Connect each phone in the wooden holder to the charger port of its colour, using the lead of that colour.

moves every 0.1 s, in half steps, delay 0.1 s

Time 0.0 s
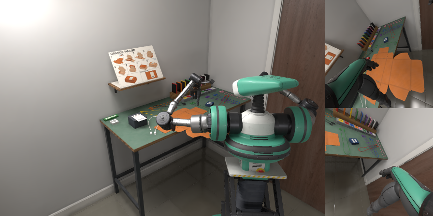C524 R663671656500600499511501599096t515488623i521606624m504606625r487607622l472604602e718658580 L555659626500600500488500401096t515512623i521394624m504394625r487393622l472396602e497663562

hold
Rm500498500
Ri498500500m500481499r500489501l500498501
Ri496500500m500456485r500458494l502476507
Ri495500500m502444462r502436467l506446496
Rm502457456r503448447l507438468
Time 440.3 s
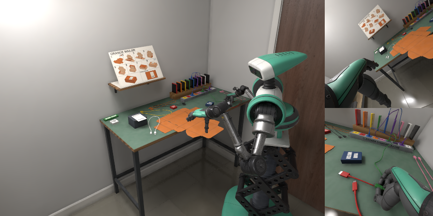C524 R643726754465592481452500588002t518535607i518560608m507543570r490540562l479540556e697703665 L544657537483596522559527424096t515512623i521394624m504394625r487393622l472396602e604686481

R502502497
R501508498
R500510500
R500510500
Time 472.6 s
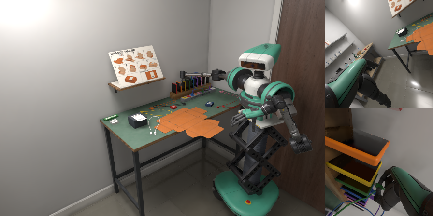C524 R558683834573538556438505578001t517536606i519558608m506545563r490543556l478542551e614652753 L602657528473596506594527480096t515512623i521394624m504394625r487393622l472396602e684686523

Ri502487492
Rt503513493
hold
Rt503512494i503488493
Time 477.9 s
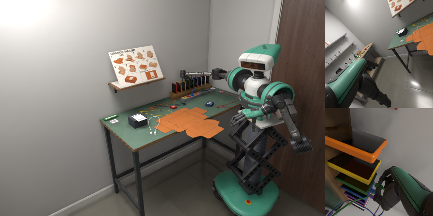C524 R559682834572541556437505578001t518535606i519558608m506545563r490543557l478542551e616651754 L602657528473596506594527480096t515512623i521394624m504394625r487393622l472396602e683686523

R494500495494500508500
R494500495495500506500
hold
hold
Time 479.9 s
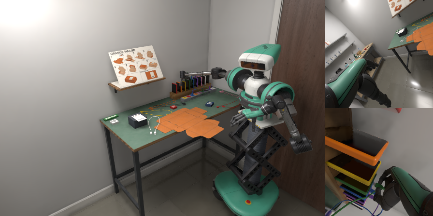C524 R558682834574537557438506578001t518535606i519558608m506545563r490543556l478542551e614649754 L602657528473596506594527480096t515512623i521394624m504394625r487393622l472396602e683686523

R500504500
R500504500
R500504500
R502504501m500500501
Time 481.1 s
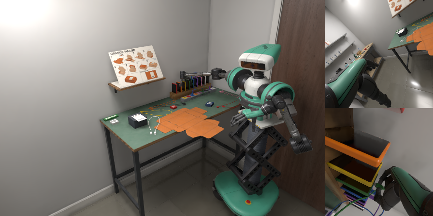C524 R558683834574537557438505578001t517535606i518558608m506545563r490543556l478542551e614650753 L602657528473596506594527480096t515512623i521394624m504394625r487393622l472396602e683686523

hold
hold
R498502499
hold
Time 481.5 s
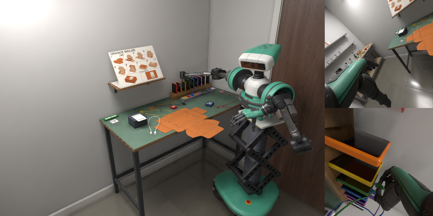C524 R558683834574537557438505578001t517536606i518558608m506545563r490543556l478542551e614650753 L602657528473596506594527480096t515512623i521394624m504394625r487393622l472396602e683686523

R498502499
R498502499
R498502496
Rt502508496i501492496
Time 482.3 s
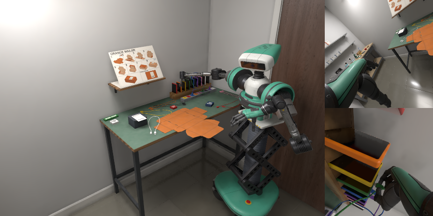C524 R558683833574537557437505578001t517536606i518558608m506545563r490544556l478542551e614652753 L602657528473596506594527480096t515512623i521394624m504394625r487393622l472396602e683686523

R505502504500486500500e537550500
R510498507500486500500
R506500505
R503500502503496500500
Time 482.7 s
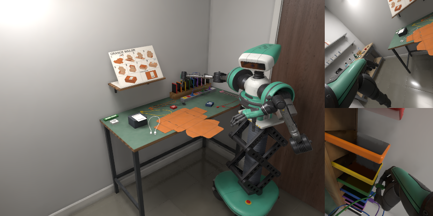C524 R557683834567537564429506570001t517535606i518558608m506545563r490544556l478542551e621660754 L602657528473596506594527480096t515512623i521394624m504394625r487393622l472396602e683686523

R500500500
R498500499
Rt501507497i501493497
Rt501504498i501496498
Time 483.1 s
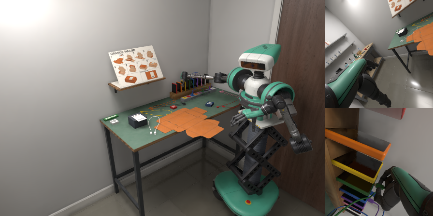C524 R558683834566536565429505570001t517535606i518558608m506545563r490544556l478542551e621660754 L602657528473596506594527480096t515512623i521394624m504394625r487393622l472396602e683686523

Rt501503499m500500501r500499501
Rl501499501
Rm500500502
Rt501504498r500500501
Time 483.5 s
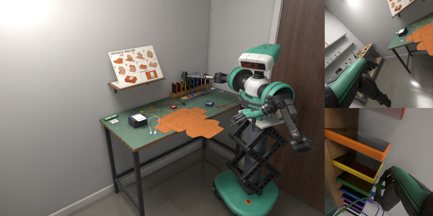C524 R558683834566536565429505570002t517535606i519558608m506545563r490543557l478541551e621660754 L602657528473596506594527480096t515512623i521394624m504394625r487393622l472396602e683686523

hold
R500502500500504500500
R501502498500506500500
R504500498500506500500t501505498l500500501
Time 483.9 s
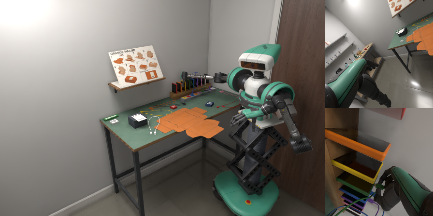C524 R558683834568536564430505571002t517535606i519558608m506545565r490543557l479541552e620659754 L602657528473596506594527480096t515512623i521394624m504394625r487393622l472396602e683686523

R503500500500506500500
R503502500
Rt501506498i501495498m500500499r499500499l500500499
Rt501505498
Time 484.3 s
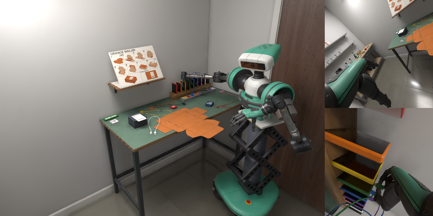C524 R558683833570536562432505573002t517535606i519559608m506545565r490543558l478541553e619659754 L602657528473596506594527480096t515512623i521394624m504394625r487393622l472396602e683686523

Rt501505498l500501499
Rt501507497i501493497
Rt501511495i501489495
R500502500t502514492i503486492
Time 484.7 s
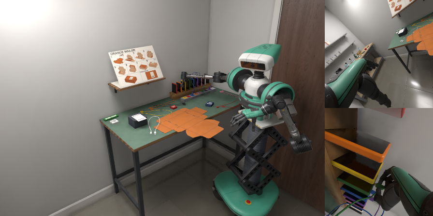C524 R558683833570536562432505573001t517536606i518558608m506545564r490543557l478542552e619659754 L602657528473596506594527480096t515512623i521394624m504394625r487393622l472396602e683686523

R500504500i503486492m500500499
Rr500501499
R500506500
Rt502513493l500500499
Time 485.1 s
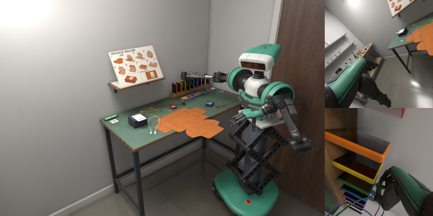C524 R558683833570536562432505573000t517536606i518558608m506545563r490543556l478542552e619658754 L602657528473596506594527480096t515512623i521394624m504394625r487393622l472396602e683686523

hold
hold
R500506500t503515491i504484490l501500500
R500508500t503517490i504482489
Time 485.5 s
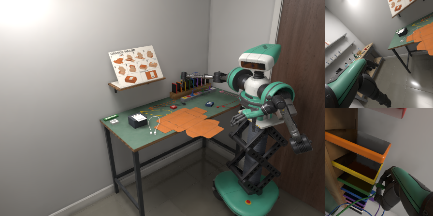C524 R558683833570536562432505573000t517536606i518558608m506545563r490543556l478542551e619658754 L602657528473596506594527480096t515512623i521394624m504394625r487393622l472396602e683686523

Rt503518489
R502510501
Rt504517490i504482488
R500510500498500499500e499494502
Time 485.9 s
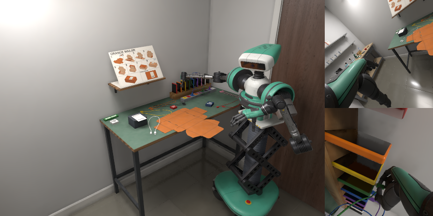C524 R558684833569536562432504573000t515537605i518558608m506545563r490543556l478542551e619659753 L602657528473596506594527480096t515512623i521394624m504394625r487393622l472396602e683686523

hold
hold
hold
R501506498502500501500t504514493i503484491
R502502497503500502500t504512494i503486492
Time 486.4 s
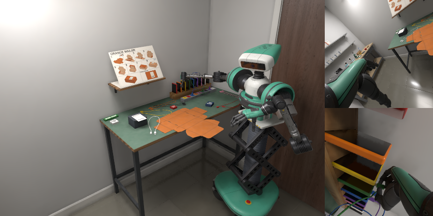C524 R558684833570537562432504573000t515537605i518558607m506545563r490543556l478542551e618658754 L602657528473596506594527480096t515512623i521394624m504394625r487393622l472396602e683686523

R501500498505500504500t504511495i503487493
R501498498505500504500t504510495i502488493
R500498500t503510495i502489494
R499500502504500501500t502509495
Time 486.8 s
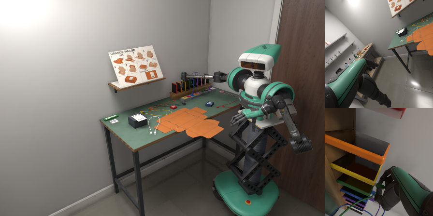C524 R558683833569537563432500574000t517537606i518558608m506545563r490543556l478542551e620659754 L602657528473596506594527480096t515512623i521394624m504394625r487393622l472396602e683686523

Rt502509496
R499500502t502508496i502491495
R499502502t502507497i502492496
Rt502504499i501495498
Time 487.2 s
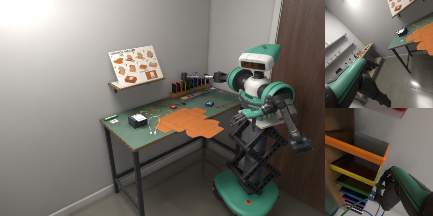C524 R558683833569536563432499574001t517536606i518558608m506545563r490543556l478542551e619658754 L602657528473596506594527480096t515512623i521394624m504394625r487393622l472396602e683686523

hold
Rt502505498i501494497
Rt502507497i501493496
Rt502508496i501492496
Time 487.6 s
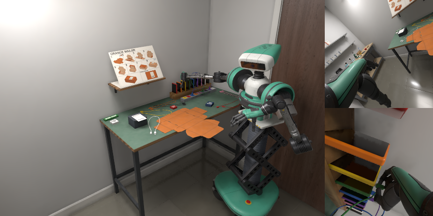C524 R558683833569536563432499574001t517535606i519558608m506545563r490543556l478542551e619658754 L602657528473596506594527480096t515512623i521394624m504394625r487393622l472396602e683686523

Rt502509496
R500502500499500502500i501491496
R502502501495500504500t502508496i501492496
R502502501491500506500t502507497i501493496
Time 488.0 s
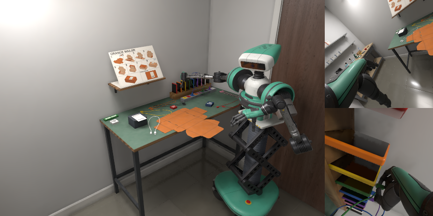C524 R557683833568537563432499574001t517535606i518558608m506545563r490543556l478542551e619659754 L602657528473596506594527480096t515512623i521394624m504394625r487393622l472396602e683686523

R502502501488502509500
R500502500486504509500i501494497
R500502500486506509500t502506497
R502502501487506510500
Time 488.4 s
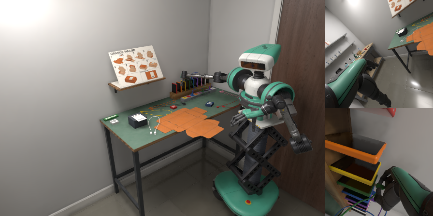C524 R558683833567546558434501575001t517535606i518558608m506545563r490543556l478542551e619658754 L602657528473596506594527480096t515512623i521394624m504394625r487393622l472396602e683686523

R502502501490504510500t502506498
R502502501492502507500i501494497
hold
hold
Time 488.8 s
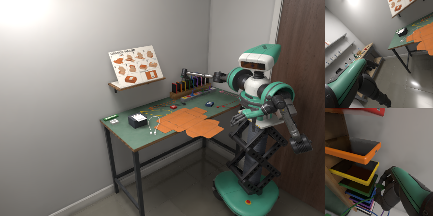C524 R558684833565554553436502576001t517535606i518558608m506545563r490543556l478542551e618658754 L602657528473596506594527480096t515512623i521394624m504394625r487393622l472396602e683686523

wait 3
R500504500502500501500t502510495i502491495m500500501r500499501l500500501
R500506500503500502500t503516491i503486491
R500508500505500504500t503517490i503484490
R500508500505500504500i503484490r500500499
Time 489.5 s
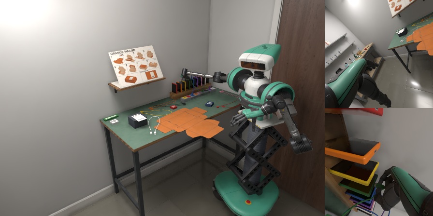C524 R558684833565554554436500577001t517536606i519558608m506545564r490543557l478542552e619659753 L602657528473596506594527480096t515512623i521394624m504394625r487393622l472396602e683686523

R500510500503500502500m500500499l501500499
R500510500502500501500r500501499
hold
R500510500500500500500
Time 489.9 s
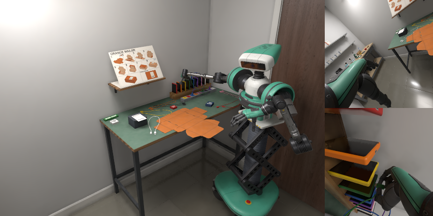C524 R558684833564554555436497577000t516536606i519558608m506545563r490543556l478542551e620660753 L602657528473596506594527480096t515512623i521394624m504394625r487393622l472396602e683686523

hold
hold
hold
R500506500498500499500t505515492i503485491
